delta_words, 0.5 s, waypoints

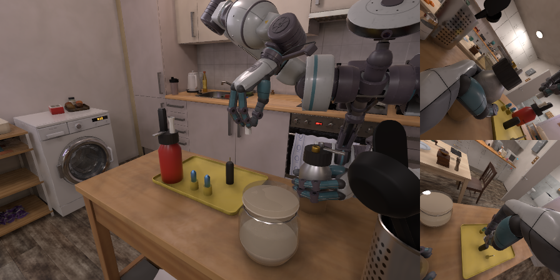R 106 175 627, -1 100 2, -95 0 -32, 2, tips 22 45 153, 30 64 154, 6 70 155. L 237 327 557, -93 8 36, 36 -1 93, 43, tips 22 -22 152, 30 -88 154, 6 -82 153. Base. Camera 409, -1 34 94, 100 3 0

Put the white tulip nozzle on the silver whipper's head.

R right 64 up 11 near 26 ccw 54 tipright 1 close 2t500510497i500496498m501494497 L down 3 near 1 tipaway 0 close 15t497487498i499509498m500500500 B500500500
